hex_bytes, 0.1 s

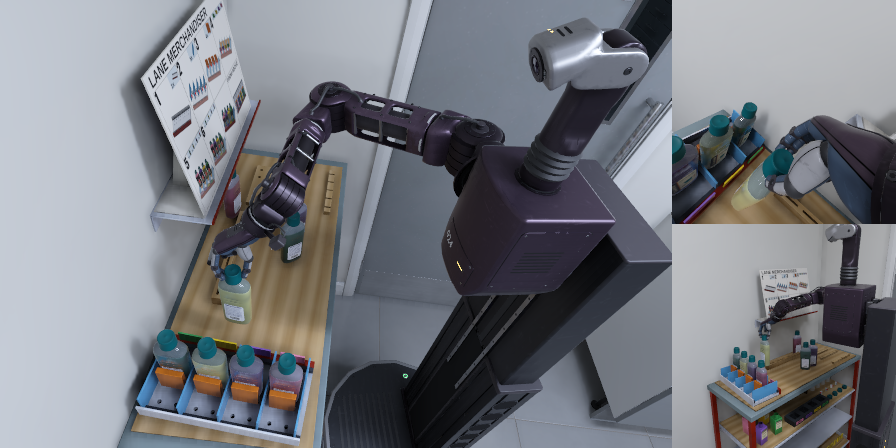R -125 693 487, 2 98 -20, -100 1 -7, 28, tips 13 17 105, 20 57 105, 5 58 106, -9 36 47, -18 35 43. Base. Camera 954, 9 73 68, 99 -12 0

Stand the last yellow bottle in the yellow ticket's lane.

8B38428177F6803806D65800800800800800800800800800800800800800800800800800800
